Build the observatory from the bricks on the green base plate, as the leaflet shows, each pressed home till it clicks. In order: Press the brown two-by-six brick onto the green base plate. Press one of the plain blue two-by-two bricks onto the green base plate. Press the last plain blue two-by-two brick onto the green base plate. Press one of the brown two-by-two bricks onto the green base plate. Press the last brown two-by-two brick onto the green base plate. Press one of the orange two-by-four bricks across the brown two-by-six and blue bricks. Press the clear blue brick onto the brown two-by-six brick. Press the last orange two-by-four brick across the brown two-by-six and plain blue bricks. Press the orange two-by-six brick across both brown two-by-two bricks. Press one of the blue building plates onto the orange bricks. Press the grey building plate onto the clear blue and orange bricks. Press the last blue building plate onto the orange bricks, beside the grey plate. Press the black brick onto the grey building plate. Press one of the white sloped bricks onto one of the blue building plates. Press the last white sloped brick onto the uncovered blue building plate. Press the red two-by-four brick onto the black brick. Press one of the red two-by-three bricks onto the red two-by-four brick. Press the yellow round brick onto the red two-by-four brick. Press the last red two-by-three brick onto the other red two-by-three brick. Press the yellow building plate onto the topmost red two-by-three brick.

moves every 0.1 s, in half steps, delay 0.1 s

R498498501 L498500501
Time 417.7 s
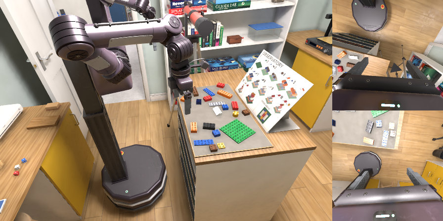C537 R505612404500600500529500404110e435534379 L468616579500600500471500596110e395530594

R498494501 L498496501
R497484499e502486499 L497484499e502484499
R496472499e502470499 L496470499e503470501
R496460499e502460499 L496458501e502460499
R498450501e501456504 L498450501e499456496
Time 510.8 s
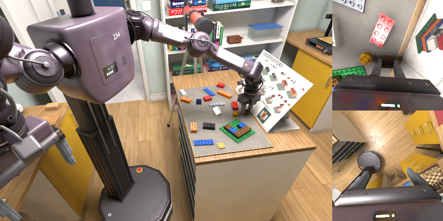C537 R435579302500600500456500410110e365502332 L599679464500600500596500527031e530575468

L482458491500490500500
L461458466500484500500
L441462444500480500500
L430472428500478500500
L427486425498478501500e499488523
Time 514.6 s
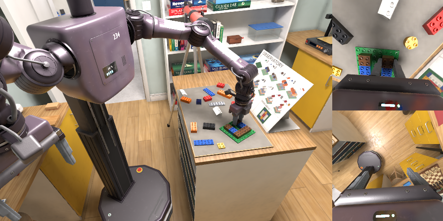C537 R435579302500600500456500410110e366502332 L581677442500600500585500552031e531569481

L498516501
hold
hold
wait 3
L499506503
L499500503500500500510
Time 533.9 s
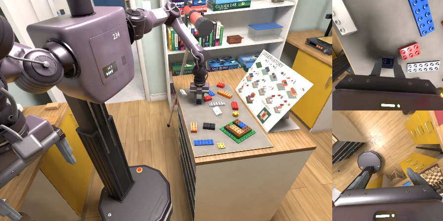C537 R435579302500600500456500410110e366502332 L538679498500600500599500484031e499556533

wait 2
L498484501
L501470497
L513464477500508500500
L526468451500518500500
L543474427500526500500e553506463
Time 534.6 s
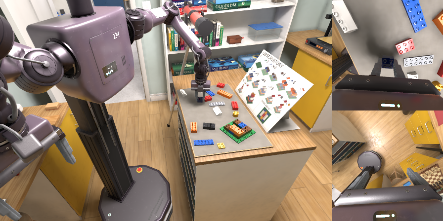C537 R435579303500600500456500410110e366501332 L541672493500600500597500477031e500555532

L551482413500530500500e568506446
L558482407500530500500
L553484406500530500500
L552484409500530500500
L552484409500530500500
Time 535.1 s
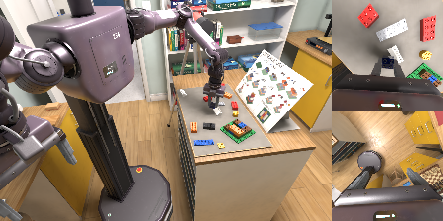C537 R435579302500600500456500410110e366502332 L557668468500600500587501450031e518557515

L554484408499530498500e554500415
L556484408499530498500
L556484408500530500500
L554486408500532500500
L553492411499530498500
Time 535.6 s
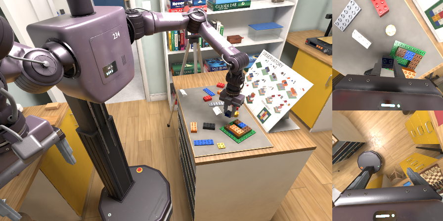C537 R435579302500600500456500410110e366501332 L573664442499600500568501427031e531558490

L551496413499528498500
L541506432499524498500
L528516451499518498500
L515526476500510500500
L504528494
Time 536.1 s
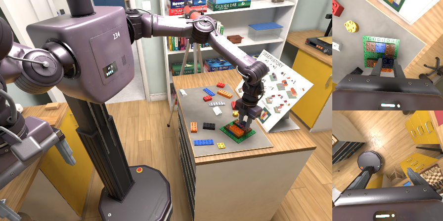C537 R435579302500600500456500410110e365501332 L583668424500600500552501415031e533562467

L499518504
L497510505
hold
L497500503
hold
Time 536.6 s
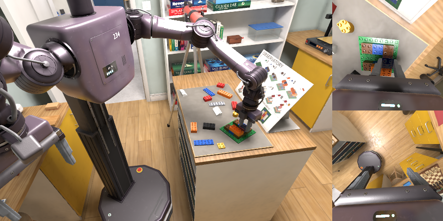C537 R435579302500600500456500410110e365501332 L583671425500600500552500415031e532564466

hold
hold
hold
L497498505
hold
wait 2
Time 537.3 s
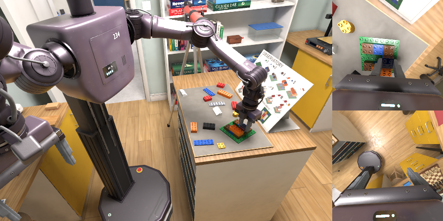C537 R435579302500600500456500410110e365501332 L583671425500600500552500415031e532564466

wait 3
L496502499
L493504498500502500500
L493506498
L496504501
L496502501
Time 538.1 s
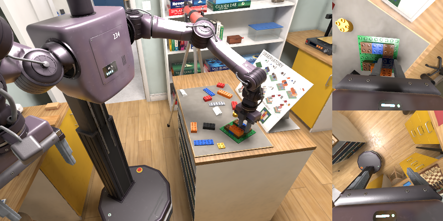C537 R435579302500600500456500410110e365501332 L582672424500600501552501414031e532565466

hold
L498500501
L501500502
L499498504
L497498505
hold
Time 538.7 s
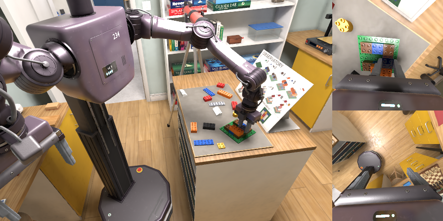C537 R435579302500600500456500410110e365501332 L582672425500600501552501414031e532565466

L499500503
L498506501
L498512501
L499514503
L499516503
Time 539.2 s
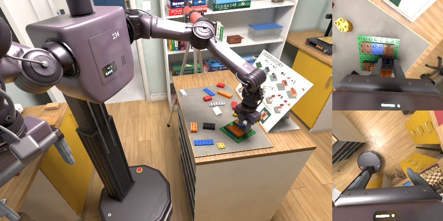C537 R435579302500600500456500410110e366501332 L582673425500600501552500414031e532566465

hold
hold
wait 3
L499506503
L499500503500500500510
L499498503
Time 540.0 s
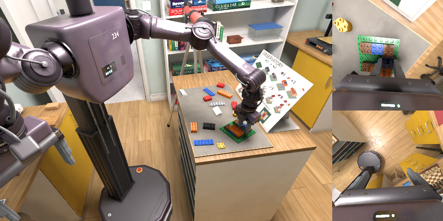C537 R435579302500600500456500410110e366501332 L582673425500600501552500414031e532566465

hold
L497498503
hold
hold
L497494503
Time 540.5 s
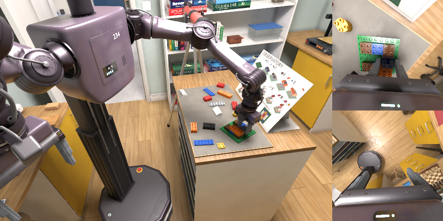C537 R435579302500600500456500410110e365501332 L582673425500600501552500414041e532566465

L499480503
L494466502498502501539e506474511
L475466508498508501500
L453472516500514500500
L429486521500522500500
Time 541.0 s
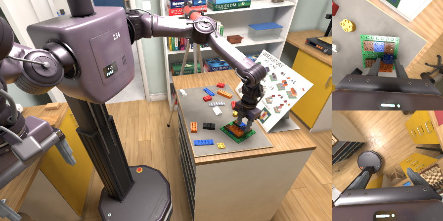C537 R435579302500600500456500410110e365502332 L579667425500600500548500412041e533559474

L413496525500526500500
L408502526500526500500
L408506526500528500500
L406510527501528502500
L405512525501528502500e490498535
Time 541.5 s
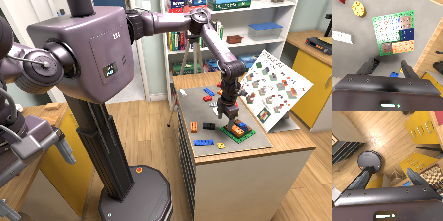C537 R435579302500600500456500410110e366502332 L555666432500600500525500403080e531556491

L407514525500528500500e491496530
L408514526500528500500e490502528
L411512525498526501500e489506525
L421510522498522501500
L439508518501518502500
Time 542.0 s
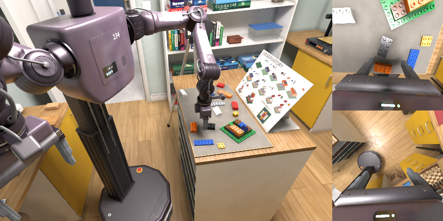C537 R435579302500600500456500410110e366501332 L530670438500600500499500400080e528557499

L458506512501514502500
L477502508
hold
hold
hold
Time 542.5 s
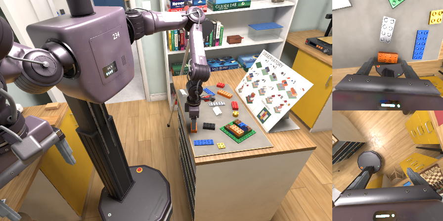C537 R435579302500600500456500410110e366502332 L522671440500600500491500400080e527557500

hold
hold
L500500500
hold
hold
L498500501
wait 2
L501508502
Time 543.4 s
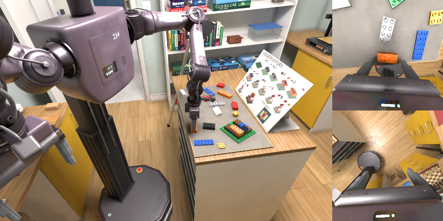C537 R435579302500600500456500410110e366502332 L522671440500600500491500400080e527557500

L501518502
L501526502
L500528500
L498524501e499522496
L498516501e496522501
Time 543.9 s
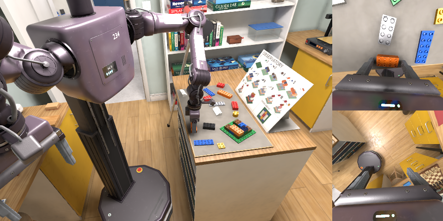C537 R435579302500600500456500410110e366502332 L523678440500600500491500400080e527562498

L499508503
hold
hold
L499498503500500500469
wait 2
L498500501
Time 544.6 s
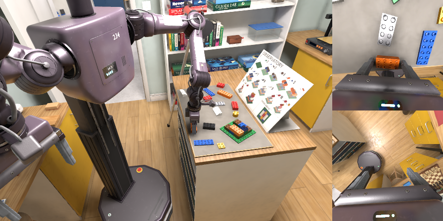C537 R435579302500600500456500410110e366502332 L523679440500600500491500400080e527563498

hold
hold
hold
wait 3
L499496503
L501492502
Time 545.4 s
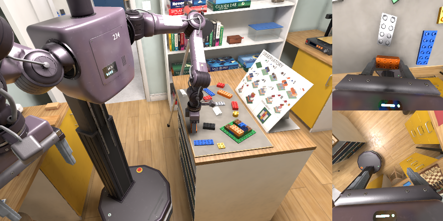C537 R435579302500600500456500410110e366502332 L523679440500600500491500400063e527563499

L508478499499494498500
L521464499500488500500
L549458496500482500500
L575458492500478500500
L594464490500474500500
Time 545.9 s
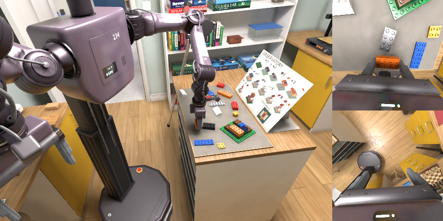C537 R435579302500600500456500410110e366502332 L533670439500600500504500400063e527559500

L602472489500472500500
L606476488500472500500e515486463
L604480489502474499500e517494454
L606486488501474497500e513502451
L604492489499472498500e516504440
